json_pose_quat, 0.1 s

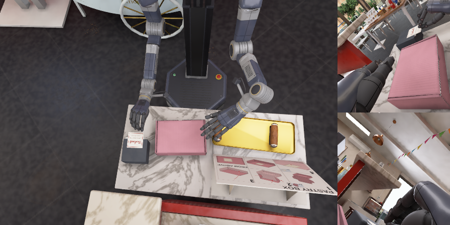R 582 -229 98, 90 -7 -44, 43 -4 90, 0, tips 15 41 124, 21 51 126, 4 50 125, -12 51 122, -27 53 109. L 547 137 151, 12 -16 -98, -57 80 -20, 30, tips 56 -104 74, 27 -144 97, 5 -153 102, -18 -145 98, -40 -123 85. Base. Camera 866 39 1195, -32 -12 -94, -10 99 -10
{"right": {"position": [0.582, -0.229, 0.098], "rotation": [0.390, 0.623, 0.575, 0.361], "gripper": 0.000, "thumb": [0.015, 0.041, 0.124], "index": [0.021, 0.051, 0.126], "middle": [0.004, 0.050, 0.125], "ring": [-0.012, 0.051, 0.122], "little": [-0.027, 0.053, 0.109]}, "left": {"position": [0.547, 0.137, 0.151], "rotation": [0.032, -0.303, 0.948, -0.094], "gripper": 0.030, "thumb": [0.056, -0.104, 0.074], "index": [0.027, -0.144, 0.097], "middle": [0.005, -0.153, 0.102], "ring": [-0.018, -0.145, 0.098], "little": [-0.040, -0.123, 0.085]}, "base": [0.000, 0.000, 0.000]}

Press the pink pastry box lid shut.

{"right": {"position": [0.579, -0.230, 0.094], "gripper": 0.007, "thumb": [0.015, 0.033, 0.124], "index": [0.021, 0.060, 0.126], "middle": [0.004, 0.059, 0.125], "ring": [-0.012, 0.062, 0.122], "little": [-0.027, 0.060, 0.109]}, "left": {"gripper": 0.029, "index": [0.027, -0.144, 0.096], "middle": [0.004, -0.154, 0.101]}}
